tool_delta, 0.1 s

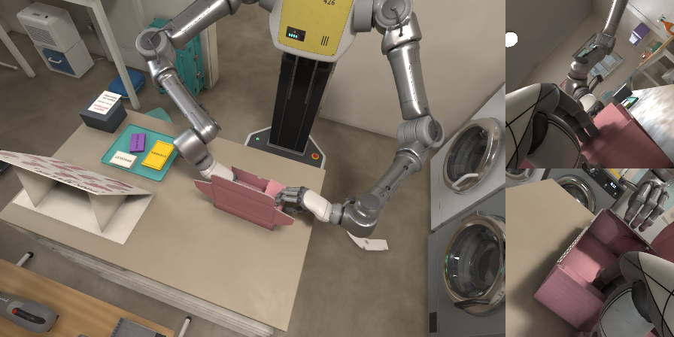R -52 877 480, -2 100 -7, 93 -1 -38, 35, tips 14 25 134, 25 76 135, 7 77 135, -11 77 131. L 147 817 407, -67 72 17, 63 68 -36, 35, tips 14 -25 134, 25 -75 135, 7 -77 135, -11 -77 132. Base. Camera 896, 4 84 55, 100 -5 0

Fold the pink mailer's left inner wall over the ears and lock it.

R502501509501500500508t500500500i501516502m500500500r500500500 L500493509495500500501t500500500i500498500m499500500r500499500 B500500500
